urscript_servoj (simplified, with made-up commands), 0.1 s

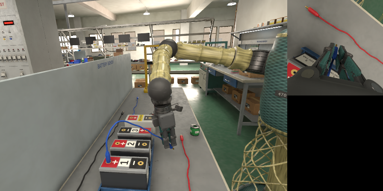R joints 104 31 68 98 -72 -80 70, 723 -75 86, -18 -3 -98, 14 99 -6, 15. Torso joints 621. Base. Camera 993 426 460, -31 -90 -29, -94 33 -4
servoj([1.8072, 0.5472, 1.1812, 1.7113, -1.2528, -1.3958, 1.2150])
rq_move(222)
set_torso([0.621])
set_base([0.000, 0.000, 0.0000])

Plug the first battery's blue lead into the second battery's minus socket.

servoj([1.8671, 0.5602, 1.1789, 1.7660, -1.3474, -1.3560, 1.2943])
rq_move(254)
set_base([0.000, 0.000, 0.0005])
